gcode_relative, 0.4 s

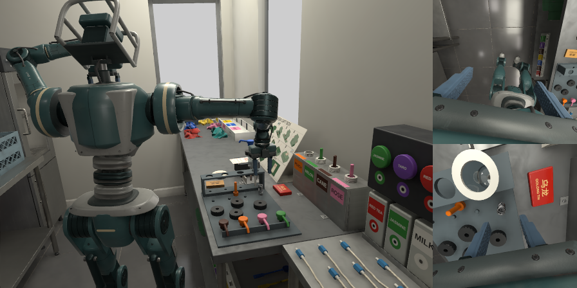R 249 -547 123, 0 -1 -100, 25 -97 1, 52. L 322 144 487, 0 0 -100, 0 -100 0, 110. Base. Camera -915 -454 595, 96 9 -28, 8 -100 -5

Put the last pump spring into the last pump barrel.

T1 G91 G1 X-0.3 Y6.3 Z-18.6
